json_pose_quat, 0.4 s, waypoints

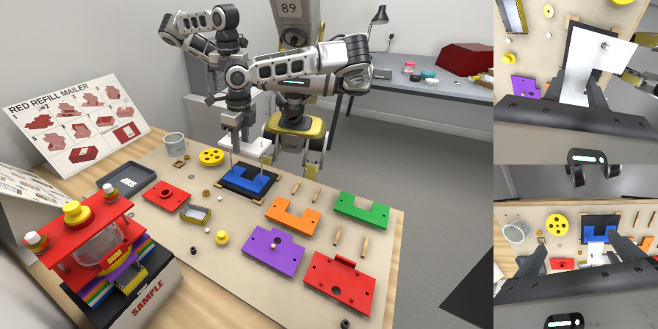R 292 -176 1112, 0 0 -100, 0 100 0, 110. L 435 -94 1010, 0 0 -100, -98 21 0, 39. Base. Camera 980 126 1398, -73 -27 -62, -33 94 -3
{"right": {"position": [0.292, -0.176, 1.112], "rotation": [0.000, 0.000, 1.000, 0.001], "gripper": 0.110}, "left": {"position": [0.435, -0.094, 1.010], "rotation": [0.001, 0.629, -0.777, -0.001], "gripper": 0.039}, "base": [0.000, 0.000, 0.000]}

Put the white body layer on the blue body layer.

{"right": {"position": [0.293, -0.176, 1.112]}, "left": {"position": [0.436, -0.093, 1.001], "rotation": [0.004, 0.629, -0.777, 0.004], "gripper": 0.031}}
